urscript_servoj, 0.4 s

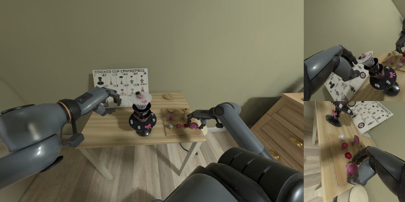R joints -38 33 43 129 73 -74 -30, 311 -507 780, 4 1 -100, 97 25 4, 52, tips 16 13 124, 27 81 125, 6 81 125, -13 40 67. L joints 69 65 -64 139 33 -32 59, 451 -93 1040, 29 -50 -82, -39 72 -58, 19, tips 17 -29 123, 25 -65 124, 6 -65 124, -13 -40 67. Torso joints 536. Base. Head -34 39. Camera 121 -48 1302, 65 -44 -62, -56 -83 0
servoj([-0.6703, 0.5801, 0.7467, 2.2522, 1.2716, -1.2954, -0.5149]) # right
rq_move(118) # right
set_thumb([0.016, 0.013, 0.124]) # right
set_index([0.027, 0.081, 0.125]) # right
set_middle([0.006, 0.081, 0.125]) # right
set_ring([-0.013, 0.040, 0.067]) # right
servoj([1.2107, 1.1341, -1.1185, 2.4329, 0.5829, -0.5654, 1.0359]) # left
rq_move(204) # left
set_thumb([0.017, -0.029, 0.123]) # left
set_index([0.025, -0.065, 0.124]) # left
set_middle([0.006, -0.065, 0.124]) # left
set_ring([-0.013, -0.040, 0.067]) # left
set_torso([0.536])
set_base([0.000, 0.000, 0.0000])
set_head([-0.5922, 0.6734])

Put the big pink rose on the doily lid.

rq_move(149) # right
set_thumb([0.016, 0.017, 0.124]) # right
set_index([0.026, 0.073, 0.125]) # right
set_middle([0.006, 0.076, 0.124]) # right
set_ring([-0.013, 0.040, 0.066]) # right
rq_move(205) # left
set_base([0.000, 0.000, -0.0002])
